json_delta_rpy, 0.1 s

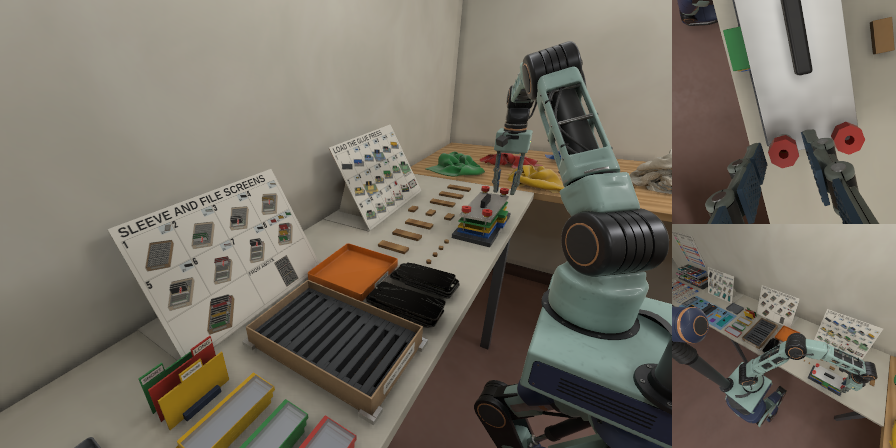R 303 -528 934, 0 0 -100, 100 7 0, 38. Base. Camera 81 680 1360, 55 -71 -44, -80 -59 -5

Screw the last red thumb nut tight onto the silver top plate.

{"arm": {"position": {"x": 0.3, "y": 0.4, "z": 0.0}, "grip": 0.15}}
